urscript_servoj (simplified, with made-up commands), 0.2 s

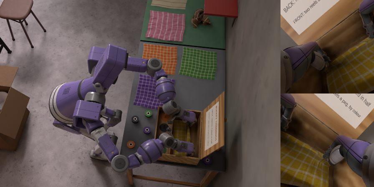R joints 117 54 -84 97 45 -56 56, 671 -238 823, 21 0 -98, 98 0 21, 0, tips 13 43 121, 21 46 124, 5 48 124, -12 47 122. L joints 121 9 -89 79 38 -75 78, 670 -62 823, 20 0 -98, -98 0 -20, 0, tips 12 -46 120, 22 -48 125, 4 -52 123, -12 -47 122. Torso joints 266. Base. Camera 480 -864 2583, -8 49 -87, 99 14 -1
right: servoj([2.0333, 0.9434, -1.4691, 1.6986, 0.7906, -0.9700, 0.9757])
right: rq_move(255)
right: set_thumb([0.013, 0.043, 0.121])
right: set_index([0.021, 0.046, 0.124])
right: set_middle([0.005, 0.048, 0.124])
right: set_ring([-0.012, 0.047, 0.122])
left: servoj([2.1039, 0.1606, -1.5612, 1.3870, 0.6553, -1.3025, 1.3528])
left: rq_move(255)
left: set_thumb([0.012, -0.046, 0.120])
left: set_index([0.022, -0.048, 0.125])
left: set_middle([0.004, -0.052, 0.123])
left: set_ring([-0.012, -0.047, 0.122])
set_torso([0.266])
set_base([0.000, 0.000, 0.0000])

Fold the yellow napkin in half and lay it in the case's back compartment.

right: servoj([2.0114, 0.9415, -1.4685, 1.6931, 0.7496, -0.9438, 0.9982])
right: set_thumb([0.019, 0.065, 0.109])
right: set_index([0.018, 0.027, 0.114])
right: set_middle([0.005, 0.042, 0.120])
left: servoj([2.0869, 0.1620, -1.5719, 1.3861, 0.6130, -1.2830, 1.3756])
left: set_thumb([0.019, -0.066, 0.110])
left: set_index([0.018, -0.027, 0.114])
left: set_middle([0.004, -0.047, 0.120])
left: set_ring([-0.012, -0.048, 0.122])
set_base([0.000, 0.000, -0.0001])
